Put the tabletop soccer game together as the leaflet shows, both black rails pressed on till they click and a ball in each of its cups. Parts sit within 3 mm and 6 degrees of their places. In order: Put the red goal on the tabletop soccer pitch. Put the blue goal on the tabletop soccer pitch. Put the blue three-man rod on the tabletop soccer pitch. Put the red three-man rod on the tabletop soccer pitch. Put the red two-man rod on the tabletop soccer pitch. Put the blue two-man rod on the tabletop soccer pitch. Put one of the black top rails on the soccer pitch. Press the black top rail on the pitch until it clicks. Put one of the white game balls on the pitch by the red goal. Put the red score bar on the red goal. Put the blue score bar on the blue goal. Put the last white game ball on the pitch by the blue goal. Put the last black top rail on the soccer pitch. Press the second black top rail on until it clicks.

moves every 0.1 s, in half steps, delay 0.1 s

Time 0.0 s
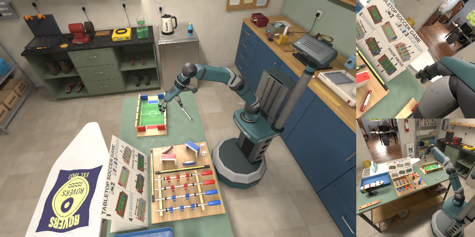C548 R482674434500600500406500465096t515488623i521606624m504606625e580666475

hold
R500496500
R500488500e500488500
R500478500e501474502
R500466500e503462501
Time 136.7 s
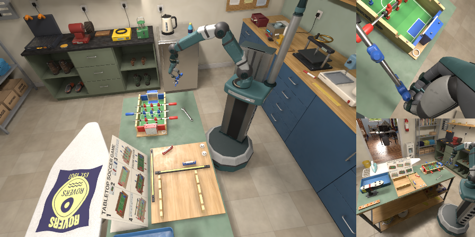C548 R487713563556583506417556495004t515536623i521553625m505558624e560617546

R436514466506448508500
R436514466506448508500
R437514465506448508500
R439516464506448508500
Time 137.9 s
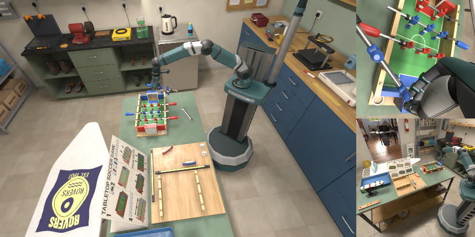C548 R445723545503582557459553426004t515536623i521553625m505558624e538640536

R433518466511448509500
R433518466511450509500
R431518467512450511500t501515494i500493497m500494497
R431522467512450511500
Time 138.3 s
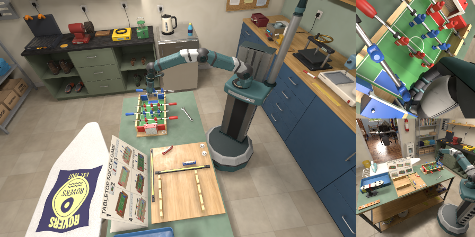C548 R430726538477577560484557420004t515536623i521553625m505558624e531653532

R436528471514452510500
R454536478510466508500
R473536489506482505500
R491522497502492503500t499513495
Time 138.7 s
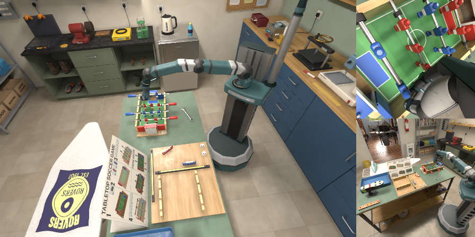C548 R420733533459571557501563422004t516537623i522554625m504558624e527670530

R497508499
hold
hold
R500504500
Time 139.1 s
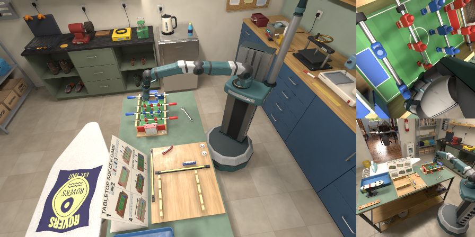C548 R420734533457571556501563422004t516536623i522553625m504558624e527671529

R500510500501498502500
R497516499
R497518499501498502500
R497518499501498502500
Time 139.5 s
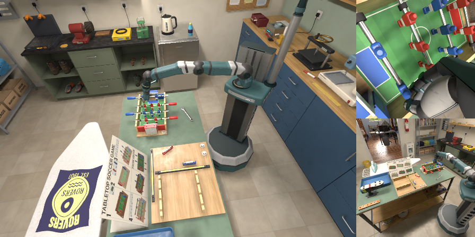C548 R419737533456570556502563423004t516536623i522553625m504558624e526672529

R500518500501498502500
R500516500
R500516500
R502516499
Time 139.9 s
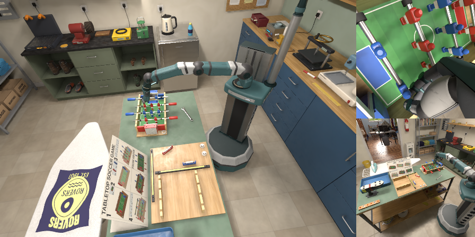C548 R419740533455570556502563423004t516536623i522553625m504558624e526672529

R502514499
R500512500
R499510498
R500506500
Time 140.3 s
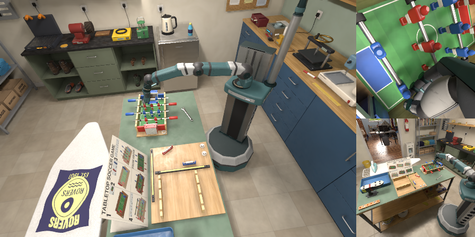C548 R419743533455570556502563423004t516536623i522553625m504558624e526674529

hold
hold
hold
Rt499510497i499494498m500495498
Rt500503499i500498499m500498499
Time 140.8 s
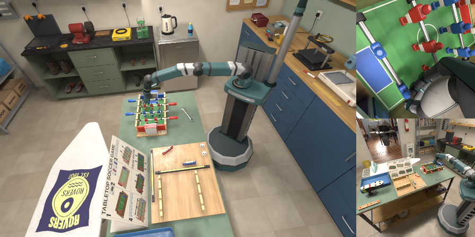C548 R419743533455570556502563423004t516536623i522553625m504558624e526673529

Rt500499500i500501500m500501500
Rt500497500i500503500m500503500
Rt500497500i500503500m500504500
hold
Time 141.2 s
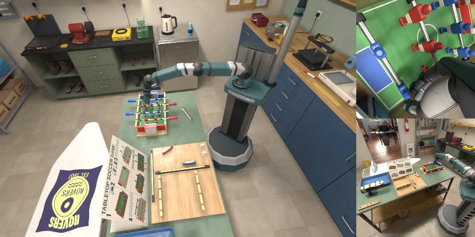C548 R419743533455570556502563423009t516534623i522556625m504560624e526673529

Rt500500499i500503500m500501500
Rt500501500
hold
R501496497
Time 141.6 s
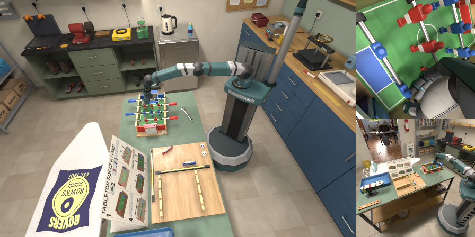C548 R419743533455570556502563423012t516533623i522559625m504562624e526674529

R501492494
R501486494
R502476496500498500500
R501454497t500499500i500503500
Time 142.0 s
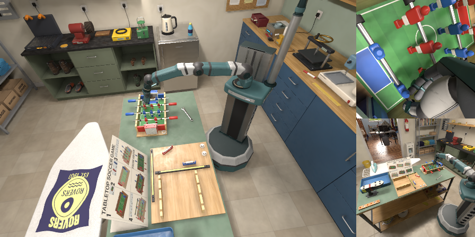C548 R419741532455570556502563423012t516533623i522559625m504562624e527671529

R499436498
R500434500t499498501i499503501m500501501
R501446502i499502500
R501468502t499498501
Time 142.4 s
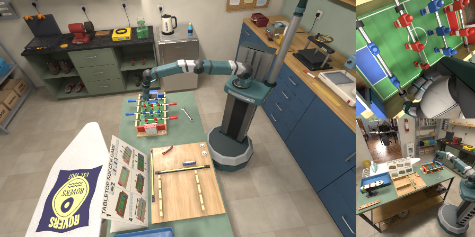C548 R419730532454569556503564423016t515532624i522562626m504562625e527667529

hold
R500498500
hold
R502500503498502501500t500499500i500501500m500501500
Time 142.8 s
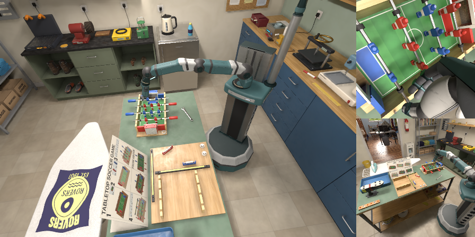C548 R419727532455570556503564423017t515530624i521563625m504563625e527666529

R521502520497512502500
R543500538493522505500m500501500
R566498557491532504500
R577500563489538505500
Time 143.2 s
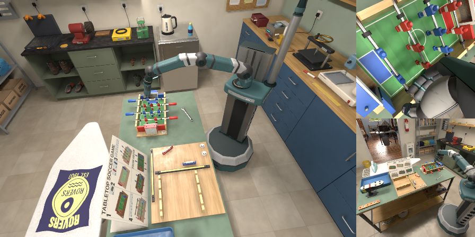C548 R427727539460571559490560421019t515530624i521564625m504564625e533650532

R580502567487540506500
R578502565487540506500
R580502567487542506500
R579502570487542506500
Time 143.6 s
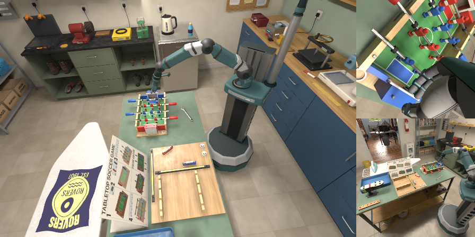C548 R443727553474574562464552422019t515530624i521564625m504564625e543633538

R578502572487544506500
R578502572487544506500
R578502572486544507500
R580502574487544509500
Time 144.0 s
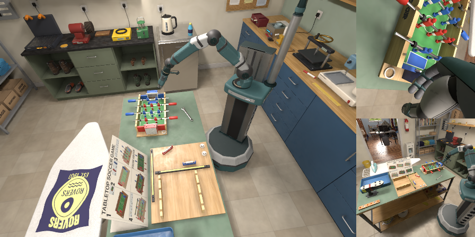C548 R460728567489579560439542433019t515530624i521564625m504564625e553623544

R578500575487546509500
R577500573487546509500
R570500566488540508500
R557502555490534507500
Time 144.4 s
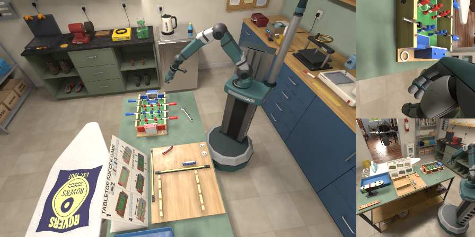C548 R476728581501584554418532452019t515530624i521564625m504564625e562617549

R535502534495520503500
R515500514498508501500
hold
R499500503
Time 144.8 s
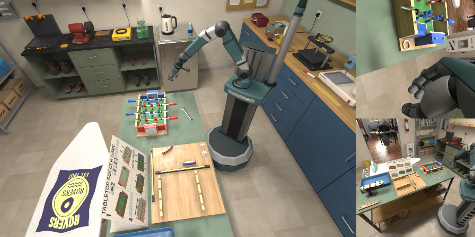C548 R480728584504585552413529459019t515530624i521564625m504564625e564615550

hold
hold
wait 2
R498500501
hold
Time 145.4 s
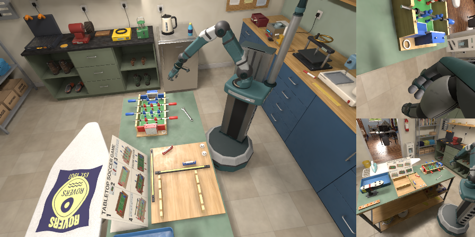C548 R480729585504585552414529459019t515530624i521564625m504564625e564616550

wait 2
R502500499 B500500502
B500500510
B500500523
R499500498 B500500537
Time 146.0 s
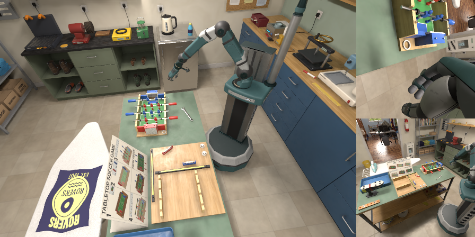C548 R480729583504585552414529458019t515530624i521564625m504564625e564616549

B500500548
R501500497 B500500558
R501500497 B500500566
B500500574
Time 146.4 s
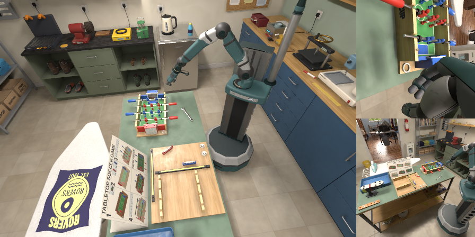C548 R476729562496585552421529446019t515530624i521564625m504564625e564616540

B500500579
B500500582
B500500583
B500500581
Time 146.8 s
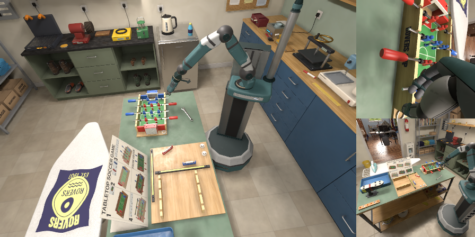C548 R476729529485585550435529430019t515530624i521564625m504564625e567616527

B500500579
B500500574
B500500567
B500500558
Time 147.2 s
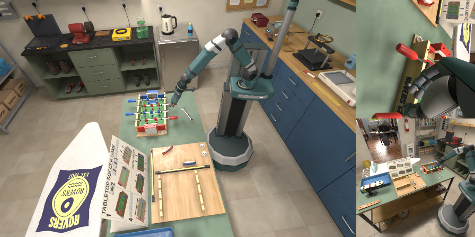C548 R483729498474585545452529417019t515530624i521564625m504564625e572616516

B500500548
B500500537
R500500500 B500500524
R498500501 B500500511
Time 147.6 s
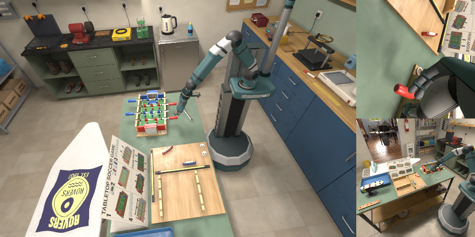C548 R490729481468585541463529412019t515530624i521564625m504564625e575616511

B503500503
B509500500
B517500499
R501500497 B526500499
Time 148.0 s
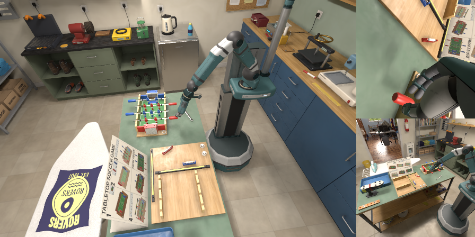C548 R491729476468585541464529411019t515530624i521564625m504564625e576616507

B534500499
B541500500
B547500500
B553500500
